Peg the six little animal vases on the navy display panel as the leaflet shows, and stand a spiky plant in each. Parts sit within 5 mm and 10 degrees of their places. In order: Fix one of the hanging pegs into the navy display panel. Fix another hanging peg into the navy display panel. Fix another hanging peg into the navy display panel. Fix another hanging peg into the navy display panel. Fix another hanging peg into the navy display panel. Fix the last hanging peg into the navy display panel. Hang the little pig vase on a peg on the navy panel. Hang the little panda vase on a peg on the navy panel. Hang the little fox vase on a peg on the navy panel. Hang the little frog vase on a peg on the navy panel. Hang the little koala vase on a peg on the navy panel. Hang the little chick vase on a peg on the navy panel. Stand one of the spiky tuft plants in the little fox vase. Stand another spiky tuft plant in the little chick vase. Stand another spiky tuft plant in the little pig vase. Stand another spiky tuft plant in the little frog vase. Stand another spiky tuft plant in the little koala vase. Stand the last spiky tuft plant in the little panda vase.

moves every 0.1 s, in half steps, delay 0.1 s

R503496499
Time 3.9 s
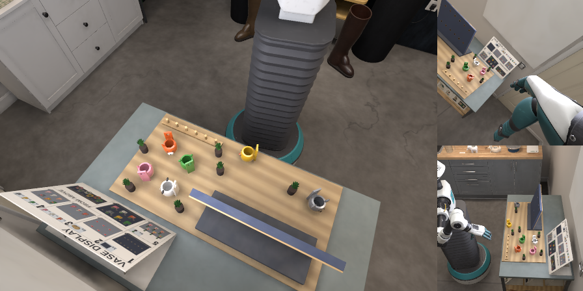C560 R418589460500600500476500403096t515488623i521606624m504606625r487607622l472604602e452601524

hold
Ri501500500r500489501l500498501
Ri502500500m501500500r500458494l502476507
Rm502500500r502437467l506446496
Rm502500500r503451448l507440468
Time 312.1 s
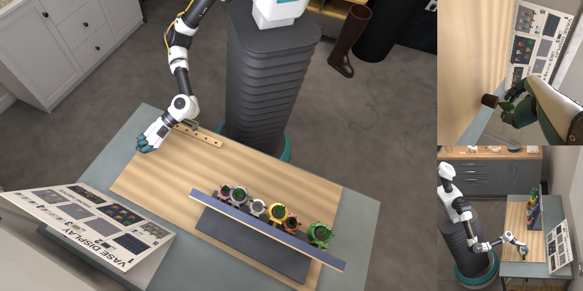C560 R424711378417555512485500401024t515525625i524562626m506565626r490540566l478539560e457666473

R503490499t500506499i500498499m500496499
R503488499t501512498i499498499m500493499r500500498l500500498
R503484499t502516496i499497498m500492498r500500497l501500497
R503482499i499495498r500500497
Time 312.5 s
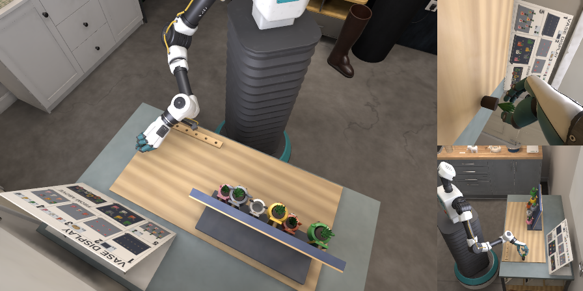C560 R424709378417555512485500401022t515525625i524560626m507564626r490540565l478539559e456665473

Rt501513497r500500497l501501497
R502494501m499492497r500500497
Rr500500497l500500498
R503496499r500500497l500500498
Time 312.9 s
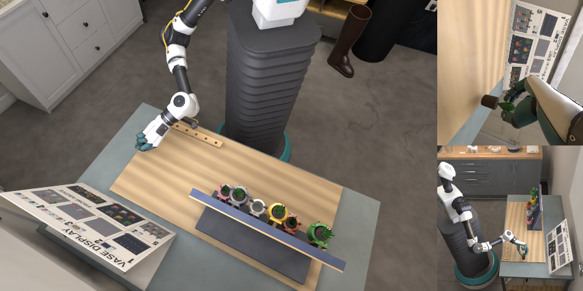C560 R424708378417555512485500401021t516526625i524560625m507564626r490540561l479540555e455664473

R505496498
R514494493502496501500r500501498l500501498
R528490486502492501500
R542484480500486500500
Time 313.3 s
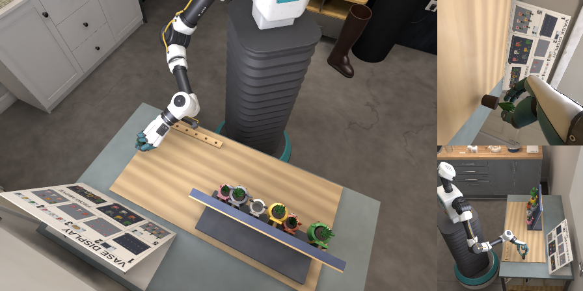C560 R425707377417554511487500401021t516526625i524560625m506564626r490541558l479541553e456665472

R555480475501480498500r500501499l500501498
R569476468503474499500
R581472462503470499500
R589468459503468499500r499501499
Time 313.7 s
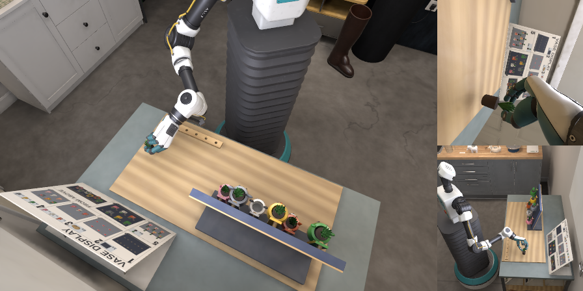C560 R437703370416555499502501400021t516526625i524560625m506564626r490542557l478542551e462670472

R592468461502466496500
R595466460501464498500
R594466461501464498500
R592466461501464498500
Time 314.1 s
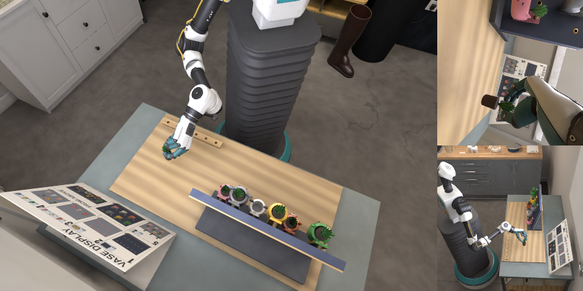C560 R454698362419556482524502403021t516526625i524560625m506564626r490542556l478542551e470674471

R592464462499466497500
R593466463498466499500
R593466465496464498500
R593466465496464500500
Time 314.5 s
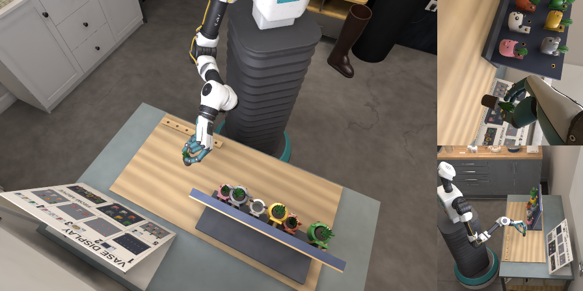C560 R476690352428556460550502413021t516526625i524560625m506564626r490542556l478542551e487681466

R593466465496464500500
R591468464496464500500
R591470464495462502500t500513497i499496499m500491496r500501499
R592472462492462503500
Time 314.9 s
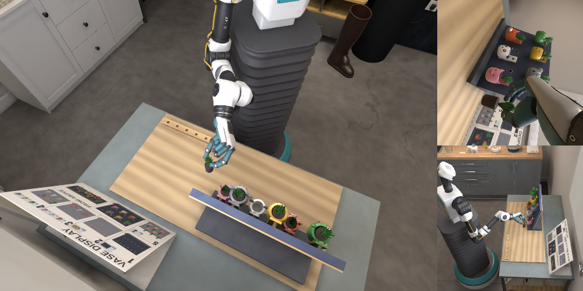C560 R493684345439555443568500427021t516526625i524560625m506564626r490542556l478542551e498684462

R589474459492464503500
R584480455491464505500
R581484451490464507500
R574492448490466508500
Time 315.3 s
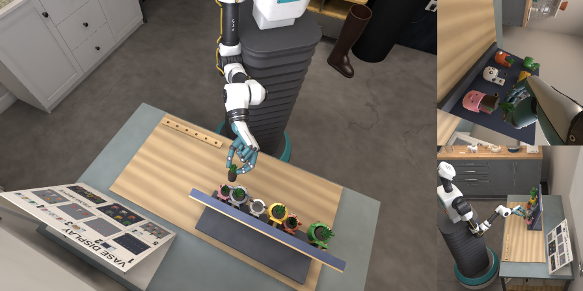C560 R512679335455549426585498447021t516526625i524560625m506563625r490543556l478542550e510683455

R569496445490468508500
R558506449490472508500
R545514454491478509500
R526520461494484508500
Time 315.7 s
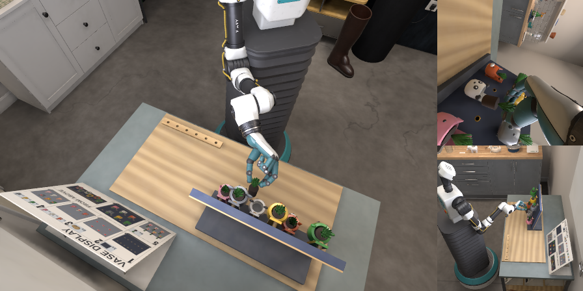C560 R527678324470541414594501467021t516526625i524560625m506563625r490543556l478542550e515681446

R510516467496490505500
R499510482
hold
hold
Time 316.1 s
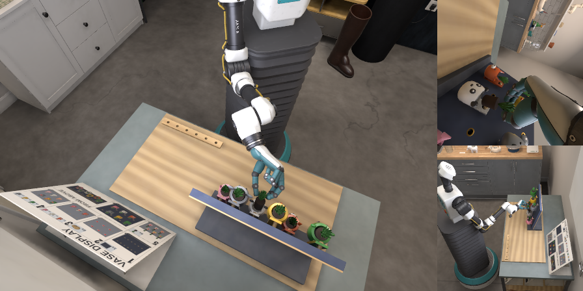C560 R530682316475537411597504475021t516526625i524560625m506563625r490543556l478542550e515680441

hold
hold
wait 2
R503496503
R502496505
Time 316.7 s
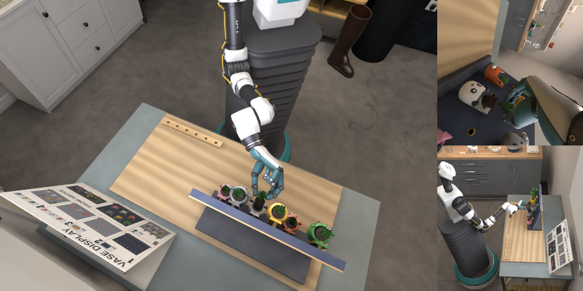C560 R530682316475537411597504475021t516526625i524560625m506563625r490543556l478542550e515680441

hold
hold
hold
R502500501502500501500
R502506501506500501500
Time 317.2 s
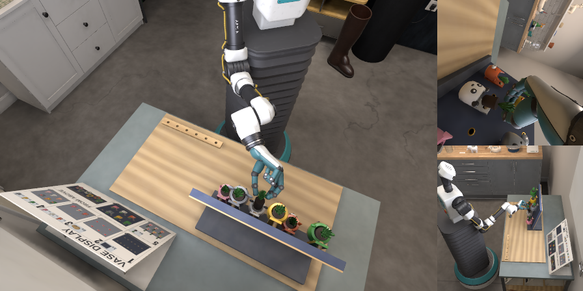C560 R530682317475538411597504475021t516526625i524560625m506563625r490543556l478542550e515680441

R501510498510500498500
R499510497513500495500
R497510492519500491500
R495512487525500487500
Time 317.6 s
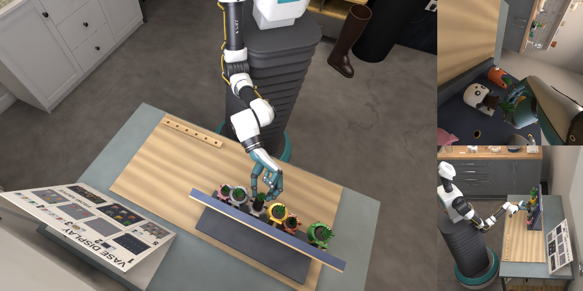C560 R530685316476545414597504475021t516526625i524560625m506563625r490543556l478542550e514679439

R493514486528500486500
R493516486528500486500
R496516489525500487500
R498512495520500489500
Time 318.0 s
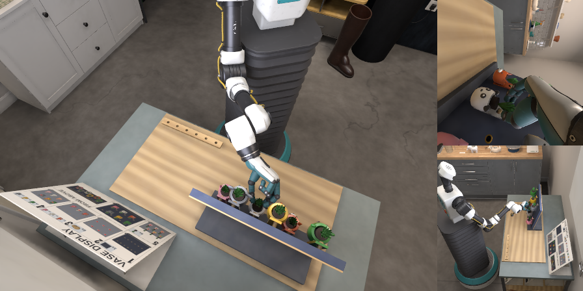C560 R528690313482565426597498475021t516526625i524560625m506563625r490543556l478542550e510675429

R500510500511500494500
R501506503
R501502503
hold
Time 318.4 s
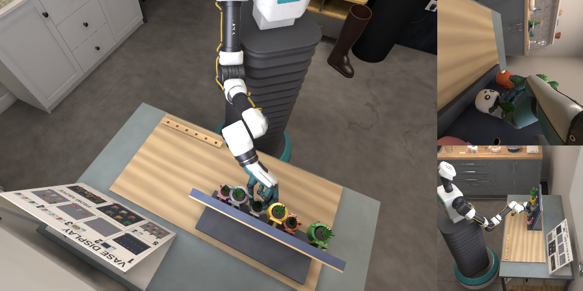C560 R528693313484569430597497475021t516526625i524560625m506563625r490543556l478542550e509674428

hold
hold
R503498503t499509498i500497499m500493497
Rt500503499i500499499m500498499
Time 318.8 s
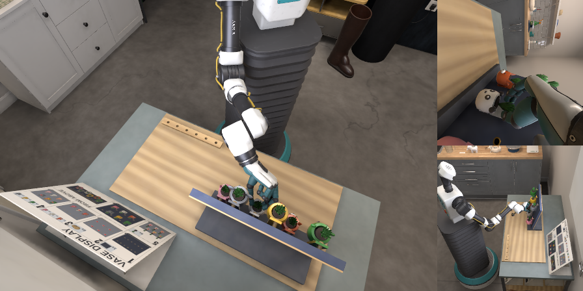C560 R528693313484569429597497475021t516526625i524560625m506563625r490543556l478542550e509674428

Rt500499500i500501500m500501500
R501498503t500497500i500504500m500503500
Rt500496500i500506500m500505500
Rt500488500i500517500m500514500r500498504l500498504
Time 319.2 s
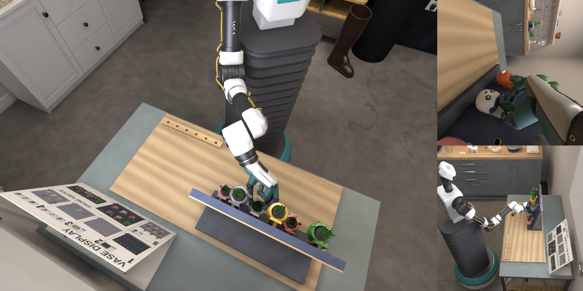C560 R528693313484569429597497475028t515522625i524563625m507567625r490543556l478542550e509674428

Rt500492500m500512500l500499503
Rt500496500m500507500r500498507l501498505
Rl501499503
R503494503t500501500r500500504
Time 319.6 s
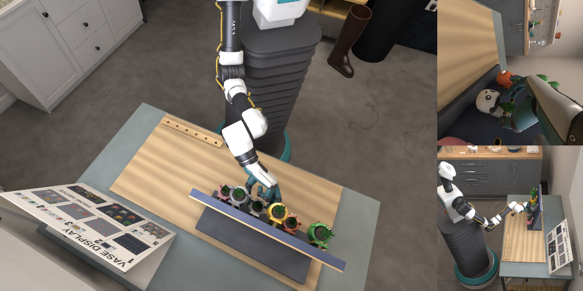C560 R528693313484569429597497475048t515515625i524578625m507578625r490540563l479539556e509674428

R505486513r500500502l500500502
R508476526r500500502
R510468535r500500502l500500502
R512468536
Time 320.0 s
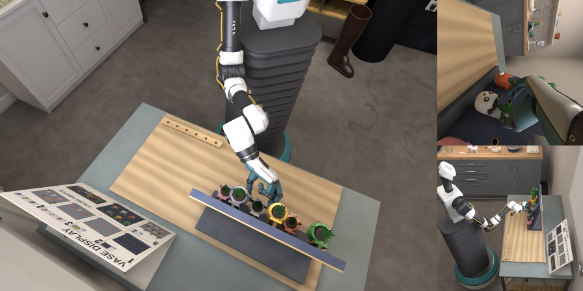C560 R529689317484569429597497475047t515516625i524578625m507578625r490540565l478539558e509675431

R508478526l501500502
hold
hold
hold
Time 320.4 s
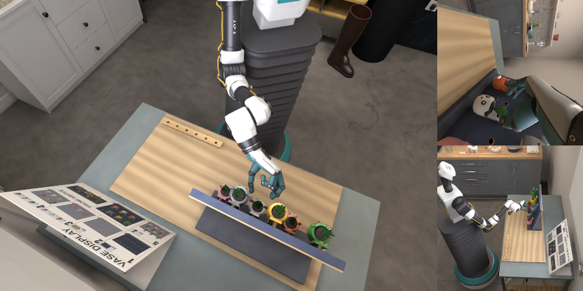C560 R530687320484569429597497475047t515516625i524578625m507578625r490540566l479539560e510676433

hold
hold
Rt516507500i500511500m500504501r500500501
Rt541527493i502532495m500520502r500500517l500499504
Rt551548478i502552481m499544497r496526548l496507528
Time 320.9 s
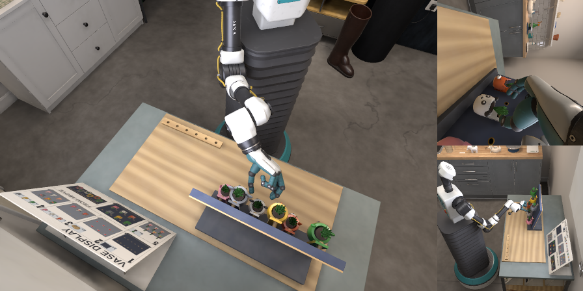C560 R530687320484569429597497475049t526520625i524585625m507581626r490540567l479539560e510676433

Rt535563462i502546477m498558484r493578545l488540544
Rt499564455i501527482m498546480r493597513l477573524
Rt485542470i500510492m499525484r497573482l484569498
Rt488515490i500506494m499510491r500522488l494535488
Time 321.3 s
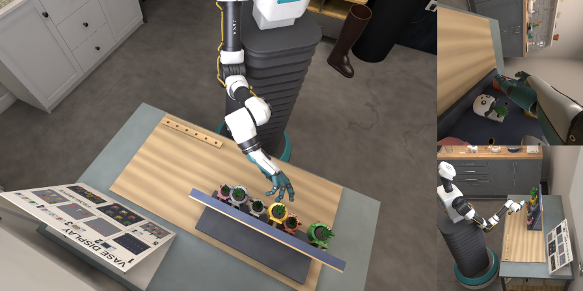C560 R530687320484569429597497475038t573585587i527637604m505640614r483613619l464578605e510676433

Rt495500503i501500500m499497502r500503498l500512492
Rt496491511i502489510m500450520r502472515l501496503
Rt488486515i502481516m501403500r505422507l508458513
Rt480482514i502478515m501407457r507405466l517425491
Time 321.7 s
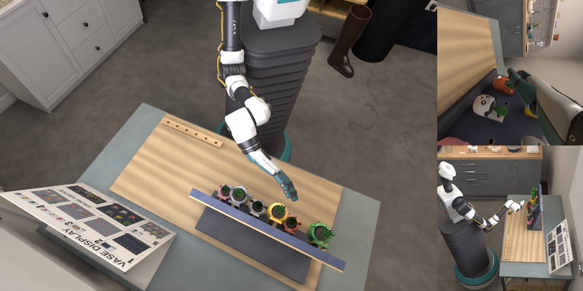C560 R530687320484569429597497475021t557599580i528637604m504633617r483630610l459615592e510676432

Rt480486508i501485509m500448443r505437441l517435459
Rt486493503i500490505r502480454l515471452
Rt495497501i499493503l504497473
Rt499497500m500500493r500500496
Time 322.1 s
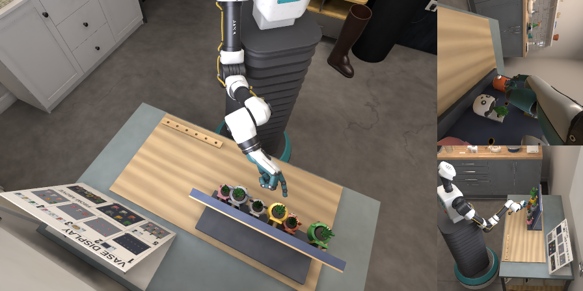C560 R530687320484569429597497475000t533581594i529614620m505539570r490537564l478537559e510676433

R502496501501502498500m500501495r500501496l500500498
R504490502504506491500l500500499
R506482501511512481500
R508474501514518473500t499500500
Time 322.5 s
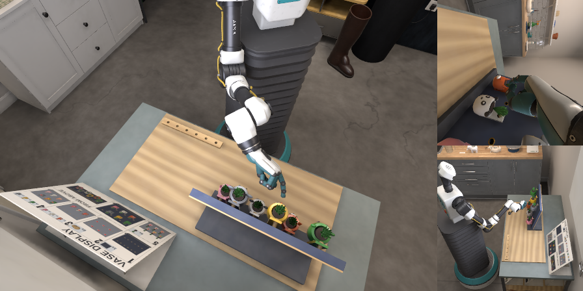C560 R530687320484570431596495473000t533578594i528610621m505540564r490537560l478537555e510676432

R509472500517522468500
R508470501519522467500
R508470501519522467500
R509470500519522467500
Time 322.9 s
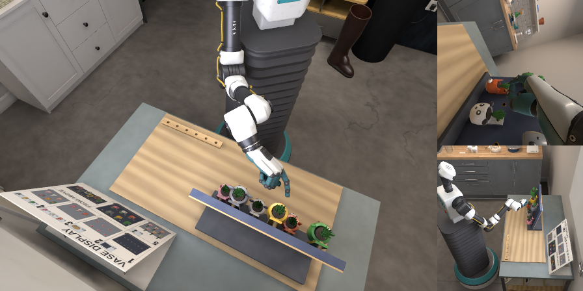C560 R532682320492581442588479458000t532578594i528610621m505540564r490537559l478538555e509675430

R509470500519522467500
R509468500519524467500
R509468500519524467500
R509468500517522466500
